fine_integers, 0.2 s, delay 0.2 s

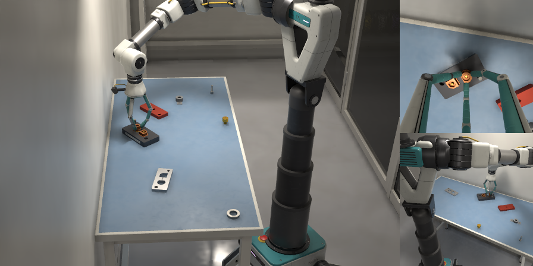R 505 -420 894, 0 0 -100, -72 -70 0, 24, tips 0 -19 199, 16 9 199, -15 9 199. Base. Camera 1282 1504 2113, -42 -75 -52, -88 48 1
50521,-41955,89387,28932,-12220,58,2376,0,-1901,19885,1610,901,19913,-1513,856,19947,0,0,0

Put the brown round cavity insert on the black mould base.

50473,-41949,88587,28938,-12219,40,922,0,-935,19612,379,22,19400,-200,-19,19446,-3,8,0
